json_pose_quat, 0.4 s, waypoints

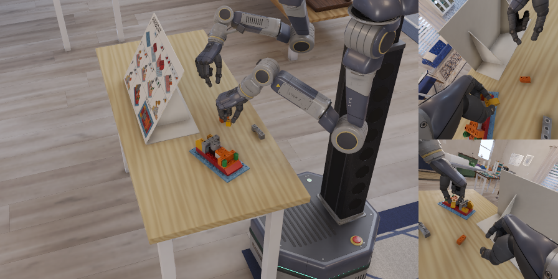R 337 -272 112, 0 38 -93, 89 42 17, 13, tips 15 27 124, 16 67 126, 7 44 74, -10 40 66, -22 39 60. L 364 -65 103, -1 0 -100, -82 58 1, 3, tips 16 -34 124, 16 -59 125, 7 -45 63, -10 -42 56, -22 -42 52. Base. Camera 861 1092 1111, -26 -71 -66, -93 36 -2
{"right": {"position": [0.337, -0.272, 0.112], "rotation": [0.100, -0.515, -0.835, -0.166], "gripper": 0.013, "thumb": [0.015, 0.027, 0.124], "index": [0.016, 0.067, 0.126], "middle": [0.007, 0.044, 0.074], "ring": [-0.010, 0.040, 0.066], "little": [-0.022, 0.039, 0.060]}, "left": {"position": [0.364, -0.065, 0.103], "rotation": [0.002, 0.459, -0.889, -0.003], "gripper": 0.003, "thumb": [0.016, -0.034, 0.124], "index": [0.016, -0.059, 0.125], "middle": [0.007, -0.045, 0.063], "ring": [-0.010, -0.042, 0.056], "little": [-0.022, -0.042, 0.052]}, "base": [0.000, 0.000, 0.000]}

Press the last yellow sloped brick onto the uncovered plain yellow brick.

{"right": {"position": [0.337, -0.271, 0.113], "rotation": [0.100, -0.514, -0.836, -0.163], "gripper": 0.012, "index": [0.015, 0.066, 0.126], "ring": [-0.010, 0.041, 0.066], "little": [-0.021, 0.039, 0.060]}, "left": {"position": [0.392, -0.066, 0.104], "rotation": [0.000, 0.655, -0.755, -0.002], "gripper": 0.000, "thumb": [0.017, -0.050, 0.118], "index": [0.018, -0.043, 0.119], "ring": [-0.011, -0.043, 0.056], "little": [-0.021, -0.041, 0.052]}, "base": [0.001, 0.000, 0.000]}
